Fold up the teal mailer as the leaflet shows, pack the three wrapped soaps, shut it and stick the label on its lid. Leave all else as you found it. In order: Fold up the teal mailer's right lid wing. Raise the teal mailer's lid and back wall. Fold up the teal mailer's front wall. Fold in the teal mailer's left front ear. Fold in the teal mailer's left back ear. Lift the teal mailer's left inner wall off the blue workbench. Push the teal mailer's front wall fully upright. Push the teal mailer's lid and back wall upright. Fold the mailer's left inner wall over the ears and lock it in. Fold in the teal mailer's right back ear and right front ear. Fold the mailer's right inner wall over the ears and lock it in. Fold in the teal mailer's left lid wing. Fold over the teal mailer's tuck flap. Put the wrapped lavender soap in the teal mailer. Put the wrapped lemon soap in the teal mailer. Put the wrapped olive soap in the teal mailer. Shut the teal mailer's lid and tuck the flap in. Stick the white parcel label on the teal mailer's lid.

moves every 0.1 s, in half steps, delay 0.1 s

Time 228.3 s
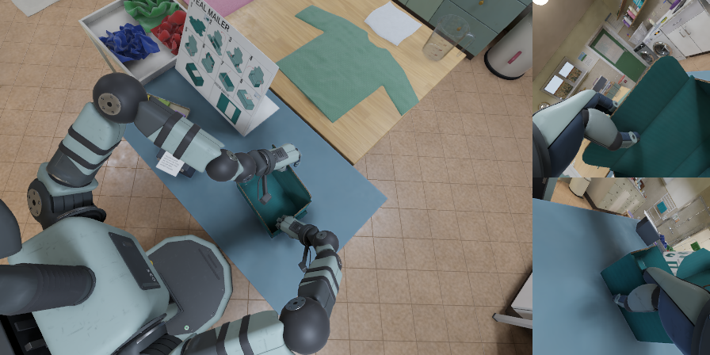C570 R530734288498600505423496563003t512543602i517560604m504557603r490556602e524637231 L529681325537591520420542456013t512484604i519458605m505459604r491465554e439613330

L500512504511500481500t504465488i497511493m498513491r500500498
L502510504511500481500t504466486i498510494m499512492r500500498
L502506504509500479500t504469487i498509497m499509496r500500498
L500502504505498486500i499508497m499509496r500500498
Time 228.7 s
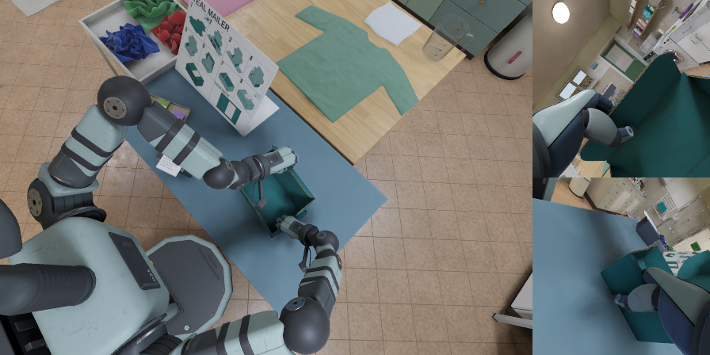C570 R530734288498600505423496563003t512543602i517560604m504557603r490556602e524637231 L530683325547585525425553460000t512475603i516464601m504465600r491463552e441614329

L500502502m499509495r500500498
Lm499509494r500500498
Li497507496r500500498
Lt502477492i498505497m499507496
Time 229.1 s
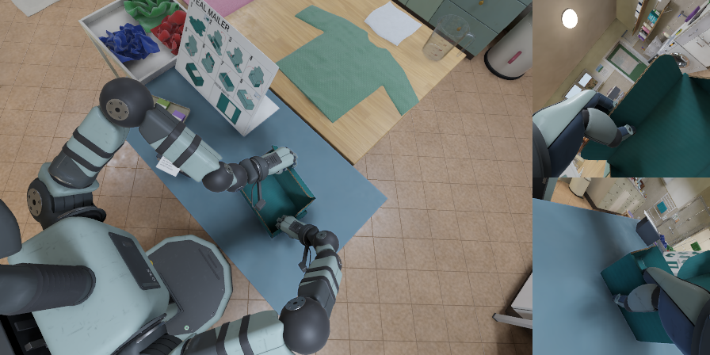C570 R530734288498600505423496563003t512543602i517560604m504557603r490556602e524637231 L529683326548584526427555459000t513475603i519465602m504466601r491462551e441614329

L502502502498500502500t501492498i499502499m500502499r500501500
L500498502496500506500t500501500i501500500m500499500r500501500
L500498502497500508500i501499500
L500496500496500506500t500500499m500499500
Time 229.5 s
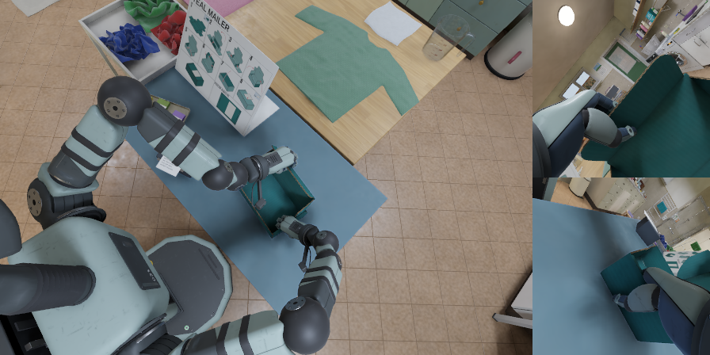C570 R530734288498600505423496563003t512543602i517560604m504557603r490556602e524637231 L529682325545586524425551459002t513479604i519464602m505465601r491463551e440613329

L498496500496500506500i500498500m500498500
L496494500496500506500t500500499i501496500m500496500
L496492498497500508500t500503500i502489502m500489502r500501501
L494490496496498506500t500506501i502484503m500483503
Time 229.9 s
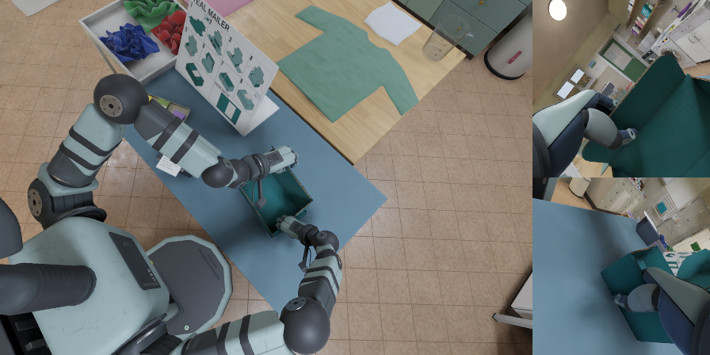C570 R530734288498600505423495563003t512543602i517560604m504557603r490556602e524637231 L528681325540589522422546458009t513482604i520460602m505460602r491463551e439612329

L492488497496498506500t499509501i502483503m500482503r501503504
L492490495496500506500t500510500i500482501m501481502r501503504
L491490493496500506500t500506500i499486501m501486501r500502503
L489490491496500506500t500501500r500502503
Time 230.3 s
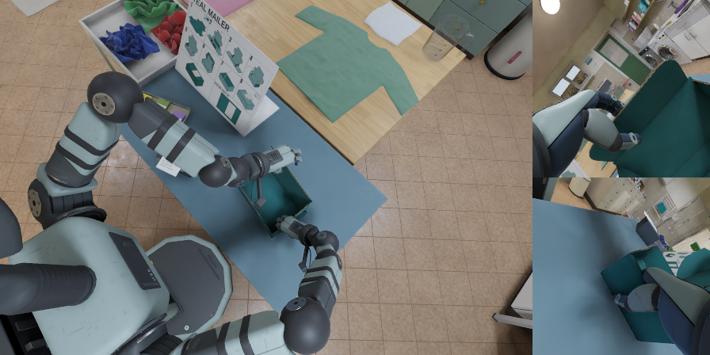C570 R530734288498600505423495563003t512543602i517560604m504557603r490556602e524637231 L527679323536591520420541456040t513491604i521438605m505438605r492466556e437610329

L489490493496500506500t500498500r500501502
L489490493496500506500t500497500r500500501
Lt500497500r500499499
Lr500499498
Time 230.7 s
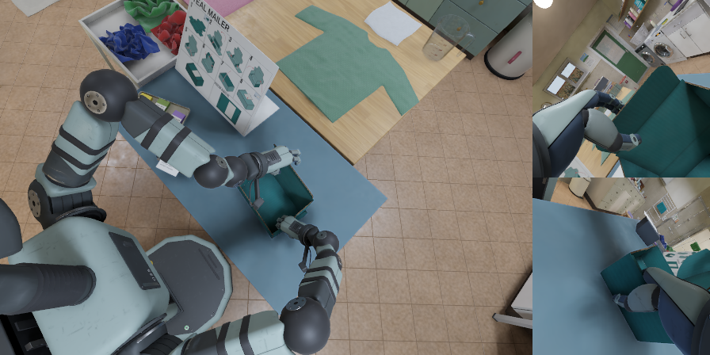C570 R530734288498600505423495563003t512543602i517560604m504557603r490556602e524637231 L525677321533593518419537455041t513488604i520435606m506435605r492466556e435608328

L500502502
hold
L500502502
L498510500498500504500
L494518498496500506500
L490520495498500502500
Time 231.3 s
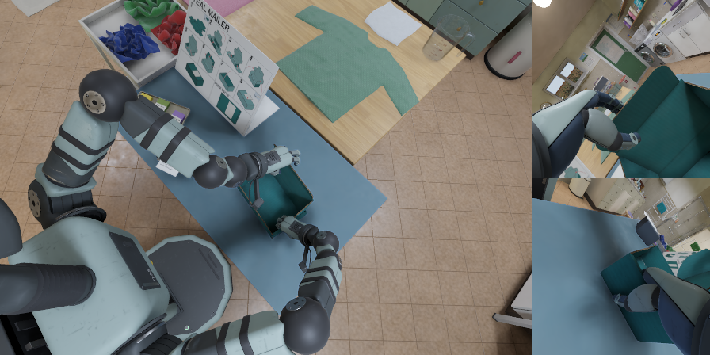C570 R530734288498600505423495563003t512543602i517560604m504557603r490556602e524637231 L524678321531594517418535455040t513487604i520435606m506435605r492466555e436608328

L485520493502500496500
L481520489503500492500e508506501
L481526487505500490500
L487532493507500487500
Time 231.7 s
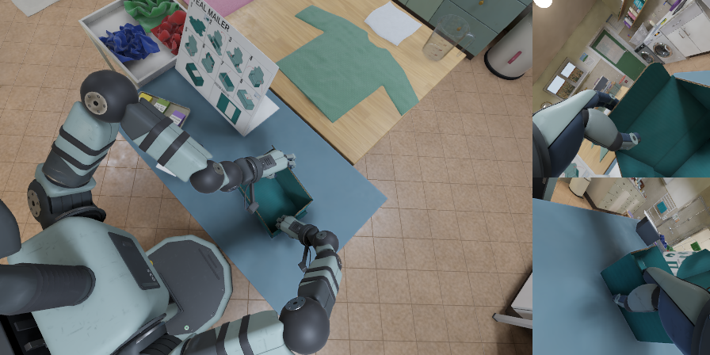C570 R530734288498600505423496563003t512543602i517560604m504557603r490556602e524637231 L520681319536591520420541456041t513487604i520434606m506434605r492466556e437609328

L494538496507500485500
L506536506503500490500
L517532515i500503499
L515530513496502506500i500505499m499504500
